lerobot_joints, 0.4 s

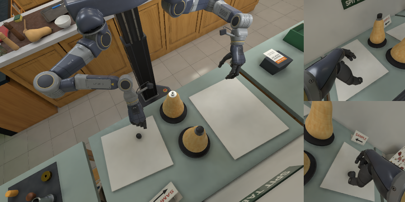R joints 55 87 -110 120 38 -70 90, 449 -201 160, 0 0 -100, 98 -20 0, 17, tips 17 24 106, 17 69 108, 7 44 74, -10 40 66, -22 39 60. L joints 91 70 -85 104 90 -61 5, 440 308 218, -7 -35 -93, -98 18 0, 70, tips 15 -5 124, 24 -89 125, 6 -89 125, -10 -40 66, -21 -39 60. Torso joints 636. Base. Camera 757 -198 866, -48 11 -87, 45 88 -14
{"right_j1.pos": 55.4, "right_j2.pos": 86.6, "right_j3.pos": -110.2, "right_j4.pos": 119.5, "right_j5.pos": 37.9, "right_j6.pos": -70.3, "right_j7.pos": 90.4, "right_grip.pos": 18, "right_thumb_x.pos": 16.8, "right_thumb_y.pos": 24.1, "right_thumb_z.pos": 106.1, "right_index_x.pos": 16.9, "right_index_y.pos": 69.4, "right_index_z.pos": 107.9, "right_middle_x.pos": 6.5, "right_middle_y.pos": 43.7, "right_middle_z.pos": 74.3, "right_ring_x.pos": -9.8, "right_ring_y.pos": 40.5, "right_ring_z.pos": 65.9, "right_little_x.pos": -21.5, "right_little_y.pos": 39.2, "right_little_z.pos": 59.9, "left_j1.pos": 90.7, "left_j2.pos": 70.3, "left_j3.pos": -85.4, "left_j4.pos": 104.4, "left_j5.pos": 90.2, "left_j6.pos": -61.1, "left_j7.pos": 4.7, "left_grip.pos": 73, "left_thumb_x.pos": 14.9, "left_thumb_y.pos": -4.5, "left_thumb_z.pos": 124.5, "left_index_x.pos": 24.2, "left_index_y.pos": -89.2, "left_index_z.pos": 125.4, "left_middle_x.pos": 6.4, "left_middle_y.pos": -89.2, "left_middle_z.pos": 125.0, "left_ring_x.pos": -9.6, "left_ring_y.pos": -39.9, "left_ring_z.pos": 65.6, "left_little_x.pos": -21.4, "left_little_y.pos": -38.7, "left_little_z.pos": 59.6, "t1.pos": 635.7, "forward.pos": 0.0, "left.pos": 0.0, "turn_left.pos": 0.0}

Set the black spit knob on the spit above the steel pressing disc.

{"right_j1.pos": 62.6, "right_j2.pos": 81.1, "right_j3.pos": -118.2, "right_j4.pos": 111.6, "right_j5.pos": 29.7, "right_j6.pos": -63.3, "right_j7.pos": 92.0, "right_grip.pos": 18, "right_thumb_x.pos": 16.7, "right_thumb_y.pos": 24.0, "right_thumb_z.pos": 106.1, "right_index_x.pos": 16.9, "right_index_y.pos": 69.5, "right_index_z.pos": 107.9, "right_middle_x.pos": 6.5, "right_middle_y.pos": 43.7, "right_middle_z.pos": 74.4, "right_ring_x.pos": -9.8, "right_ring_y.pos": 40.5, "right_ring_z.pos": 65.9, "right_little_x.pos": -21.8, "right_little_y.pos": 39.5, "right_little_z.pos": 59.3, "left_j1.pos": 90.7, "left_j2.pos": 70.2, "left_j3.pos": -85.6, "left_j4.pos": 104.3, "left_j5.pos": 90.1, "left_j6.pos": -61.0, "left_j7.pos": 4.6, "left_grip.pos": 72, "left_thumb_x.pos": 15.0, "left_thumb_y.pos": -4.1, "left_thumb_z.pos": 124.5, "left_index_x.pos": 24.2, "left_index_y.pos": -88.6, "left_index_z.pos": 125.4, "left_middle_x.pos": 6.4, "left_middle_y.pos": -89.2, "left_middle_z.pos": 124.9, "left_ring_x.pos": -9.6, "left_ring_y.pos": -39.9, "left_ring_z.pos": 65.8, "left_little_x.pos": -21.3, "left_little_y.pos": -39.3, "left_little_z.pos": 59.3, "t1.pos": 636.8, "forward.pos": -0.1, "left.pos": 0.1, "turn_left.pos": 0.0}
